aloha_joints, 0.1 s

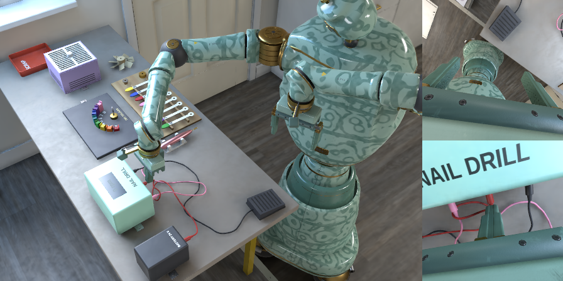R joints 98 60 -103 85 109 -84 73, 547 -421 50, 9 -5 -99, -39 -92 1, 0. L joints 140 6 -102 107 152 -88 118, 346 -37 266, 0 0 -100, 0 -100 0, 110. Torso joints 269. Base. Camera 1240 245 1188, -59 -37 -72, -52 85 0
[2.435, 0.102, -1.780, 1.876, 2.652, -1.529, 2.053, 1.00, 1.716, 1.054, -1.806, 1.483, 1.910, -1.474, 1.278, 0.00, 0.269, 0.000, 0.000, 0.000]

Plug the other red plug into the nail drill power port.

[2.434, 0.101, -1.781, 1.872, 2.652, -1.530, 2.052, 1.00, 1.711, 1.048, -1.805, 1.469, 1.906, -1.467, 1.270, 0.00, 0.269, 0.000, 0.000, 0.000]
